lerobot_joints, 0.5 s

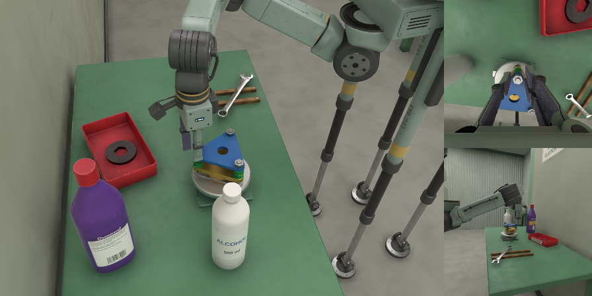R joints 35 112 -80 97 -66 97 64, 695 152 140, 0 0 -100, 3 -100 0, 27. Torso joints 511. Base. Camera 847 765 816, -22 -64 -73, -95 31 2
{"j1.pos": 34.5, "j2.pos": 112.3, "j3.pos": -80.0, "j4.pos": 96.8, "j5.pos": -66.5, "j6.pos": 96.6, "j7.pos": 64.0, "grip.pos": 22, "t1.pos": 511.0, "forward.pos": 0.0, "left.pos": 0.0, "turn_left.pos": 0.0}

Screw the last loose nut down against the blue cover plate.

{"j1.pos": 34.5, "j2.pos": 112.7, "j3.pos": -77.4, "j4.pos": 95.8, "j5.pos": -65.8, "j6.pos": 99.3, "j7.pos": 57.1, "grip.pos": 22, "t1.pos": 511.4, "forward.pos": -0.1, "left.pos": 0.0, "turn_left.pos": 0.0}
